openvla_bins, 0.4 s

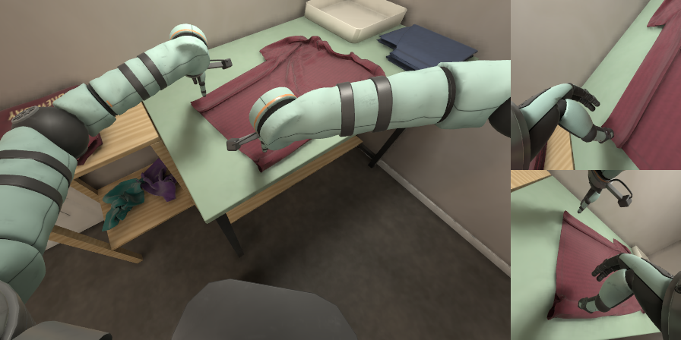R 19 -78 505, 3 46 89, -10 -88 46, 45, tips 12 11 105, 18 68 105, 3 68 105. L -166 -255 623, -1 43 90, 41 82 -39, 45, tips 13 -10 105, 18 -68 105, 4 -68 105. Base. Camera 477, -3 -53 -85

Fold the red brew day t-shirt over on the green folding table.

125 139 123 124 118 112 144 128 128 128 128 128 128 128 128 128 123 133 126 123 117 108 144 128 128 128 128 128 128 128 128 128 128 128 128
